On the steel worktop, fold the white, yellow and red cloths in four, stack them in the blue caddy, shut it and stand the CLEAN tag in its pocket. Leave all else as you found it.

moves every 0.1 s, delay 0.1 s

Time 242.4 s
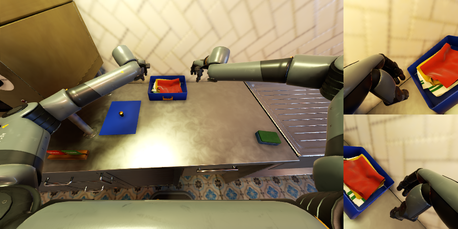C551 R537596403496598520471480593056t517510626i527586628m506580627r487540586e596531299 L460596399501598517494517402022t517473623i525433624m506434624r487460567e403564294 E500552

Ri501511497m500517497r496547513
Rr498527499
Rr499510498
hold
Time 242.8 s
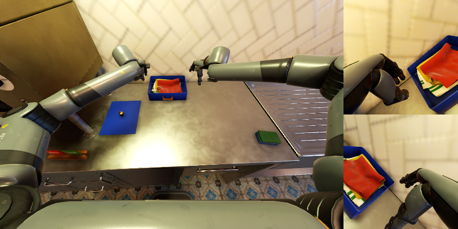C551 R537596403496598520471480593096t517488622i529606624m506607625r482604622e596531299 L460596399501598517494517402022t517473623i525433624m506434624r487460567e403565295 E500552

Rr500502500
hold
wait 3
R483500490499495500500t500507502i500498501m500498500r500498500 L495502479498499497500t500502500i500498500m500498500
R467500481499489500500t500513502i499493501m500492500r501493500e495493502 L491504458496499495500t500504500i500497500m500496500
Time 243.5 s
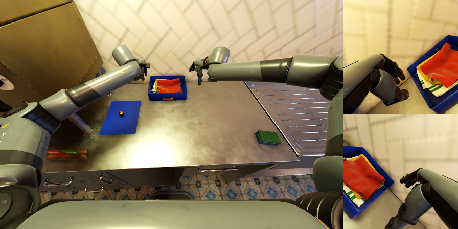C551 R536596403496598520470480593096t517488622i529606624m506607625r482607621e596531299 L460596398501599517494517402023t517473623i525433624m506434624r487460567e403564294 E500552

R460498476499487499500t500517501i499489501m500488500r501488500 L488504449495499495500
R460497475498487499500i499488500m500488500r501489500 L487504448495499494500e469495466
R461499477498487500500t500510500i499489500m500488500r501489500 L488505449494499494500e470490464
R462501478498487500500t500507500i499488500m500488500r501489500 L490505450494500495500
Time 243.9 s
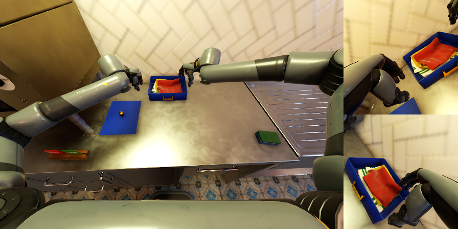C551 R519596393493598516452482586071t517505623i528592625m506594625r483594621e594528300 L455598377510599511498511401030t517476624i526431624m506430624r487460567e390565282 E500552

R463501478498487500500t500508500i499488500m500488500r501489500 L490505451494500495500
R461499478498486500500t500506500i500496500m500490500r501489500 L489505451494499494500
R459500477498486500500i500495500m500495500r500495500 L487505451495499494500
R458501478498487499500t500499500i500499500m500501500r500496500e479493508 L485506452496499494500
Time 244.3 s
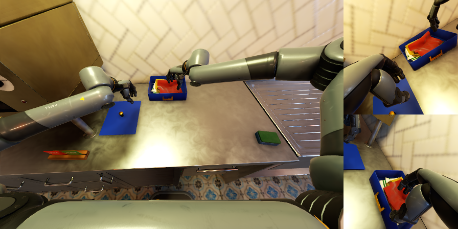C551 R502596383491599512435485575050t517513624i527581625m506580625r484580621e588526302 L450601355518598504499504400030t517477624i526430624m506430624r487460567e379559264 E500552

R458502481499487499500t500506500i500494500m500499500e475494509 L484506455497499495500
R459503483499487500500t500501500i500499500m500498500 L484505458498499495500
R467504487499490500500t500505500i500497500 L487504468499499496500
R477503491500493500500t500499500i500501500 L492503479500499497500e521428487
